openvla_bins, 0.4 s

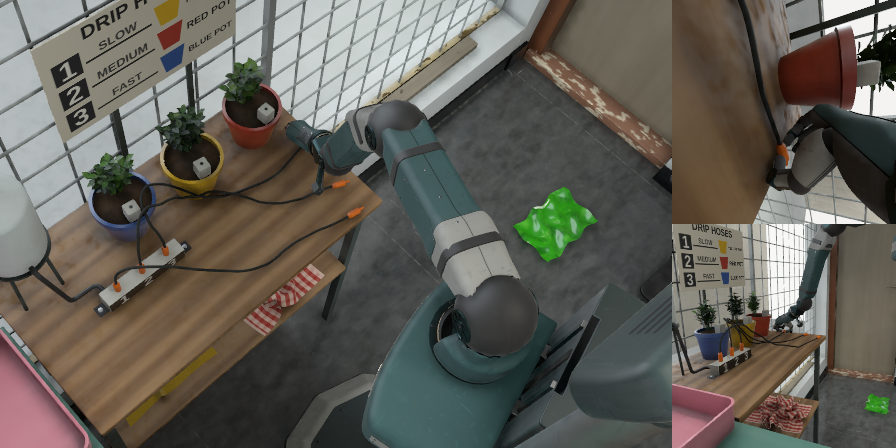R -63 -200 1780, 17 -6 98, -81 -57 11, 9, tips 18 28 106, 18 62 108, 6 43 74. Camera 1487, 12 -46 -88

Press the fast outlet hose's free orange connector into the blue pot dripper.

128 129 130 128 128 128 2 128 132 128 129 123 128 128 128 128
